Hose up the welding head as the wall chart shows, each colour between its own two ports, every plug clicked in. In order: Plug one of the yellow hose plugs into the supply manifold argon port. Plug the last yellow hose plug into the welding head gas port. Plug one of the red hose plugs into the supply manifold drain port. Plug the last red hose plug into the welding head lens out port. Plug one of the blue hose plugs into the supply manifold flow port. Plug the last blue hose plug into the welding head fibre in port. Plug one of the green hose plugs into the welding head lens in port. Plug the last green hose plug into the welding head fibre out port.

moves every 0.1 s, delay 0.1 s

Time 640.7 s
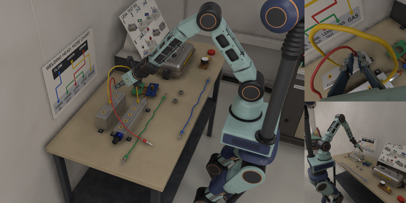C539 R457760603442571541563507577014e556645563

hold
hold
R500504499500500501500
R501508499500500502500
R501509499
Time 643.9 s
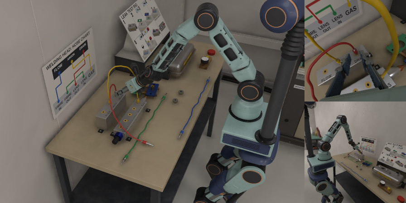C539 R464764598442570541562507578032e557645565

R521487482497498491500e520484470
R518488482497498491504e520486480
R515490485496498491500e516490495
R511495487496497490500
R508497487496497489500
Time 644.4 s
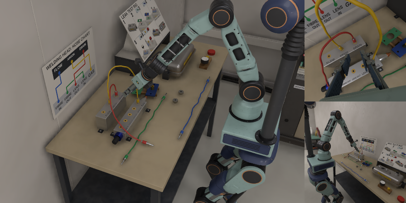C539 R473758590452581534560502580036e567638558

R509496487496497489500
R509496484495496488500
R509496474493494483500
R508498464491493478500
R504502459490491477500
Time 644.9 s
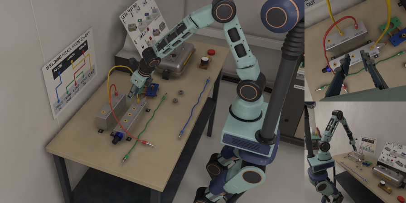C539 R477756578475594521552495585036e567639566

R500508457490490476500
R500514459490491476500
R501519460489491477500
R502524461489490477500
R503527464490490478500
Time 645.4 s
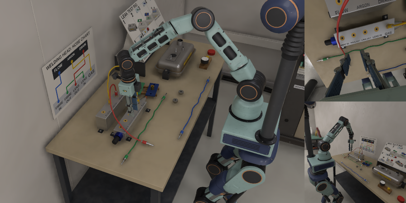C539 R478764555516599501532494594036e545657572

R505531464490491479500
R507534468491492481500
R509536476494494487500
R509532486497497494500
R506517494
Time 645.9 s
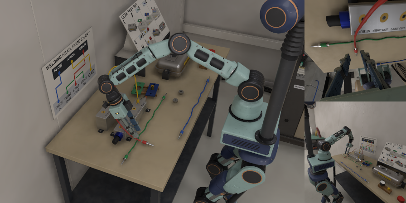C539 R482781540544589492519500598036e527680568

hold
R499499501500500500500
hold
R500500500
hold
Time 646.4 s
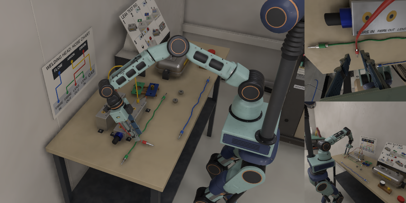C539 R483783540545589492519500598036e527681568

R500500500
R505506502499501496500
R514514505498503489500
R517519504498503489500
R514518500
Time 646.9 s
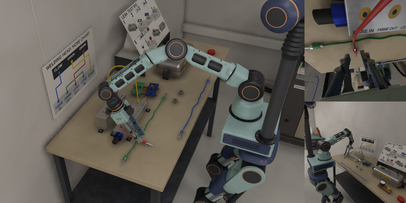C539 R487788542554583488522500598036e525688569

R510513498
R505510498
R502507499
hold
hold
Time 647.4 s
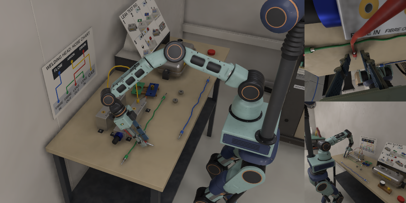C539 R490792541555583488522500598036e524689570

R500499500500500500464
hold
R499500500
hold
hold
hold
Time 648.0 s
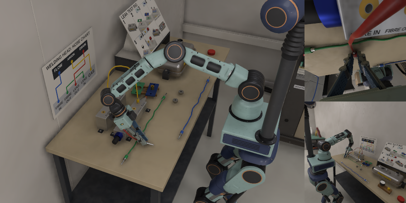C539 R490792541555583488522500598014e524689570

hold
hold
R497482504501501502500
R494465508503502505500e513472505
R492463513508505512500
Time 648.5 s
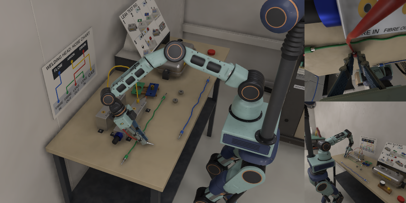C539 R489787542553584489523499597014e527682571

R492471518513507517500
R493476520515509520500
R493480520515509521500
R493481520514508521500
R493482521514508521500
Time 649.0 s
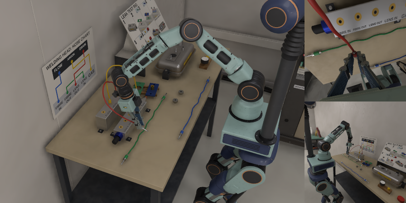C539 R485773552520598506539486591014e545656567

R493484521514509522500
R493485522514509523500
R493486522513508523500
R493487522513507522500
R493490523513507522500
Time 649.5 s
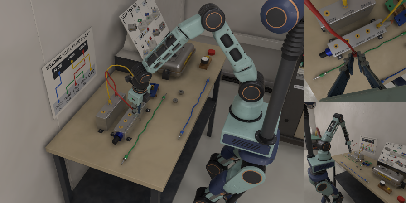C539 R481765564482594530559486579014e561641554

R491493523513507523500
R489498523512506523500
R488504523511505521500
R490512517507504515500
R493517509504502508500
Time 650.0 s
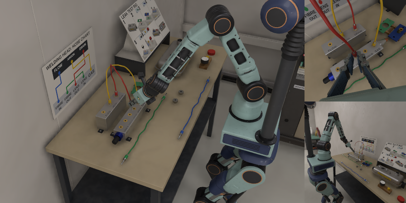C539 R476764576453572551571497570014e559642542

R496513504
R498505502501500501500
hold
hold
R500500500
